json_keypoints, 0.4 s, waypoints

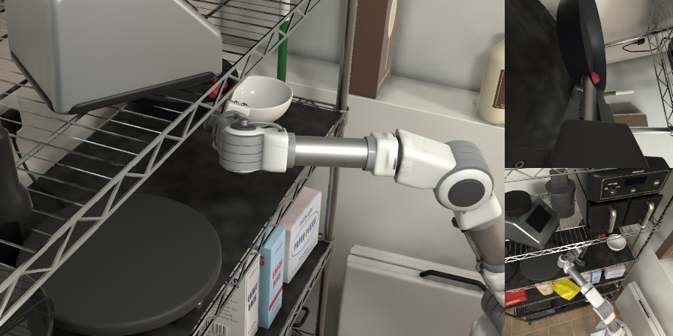R 595 49 151, 53 -81 -27, -15 -40 90, 21. Camera 93 1087 801, 32 -76 -56, -92 -40 2
{"arm": {"points": [531.8, 146.3, 182.4, 598.3, 57.6, 132.1, 592.1, 41.4, 168.9]}}

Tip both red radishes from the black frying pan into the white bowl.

{"arm": {"points": [545.5, 127.1, 185.1, 614.0, 34.7, 149.4, 606.4, 25.0, 166.0]}}
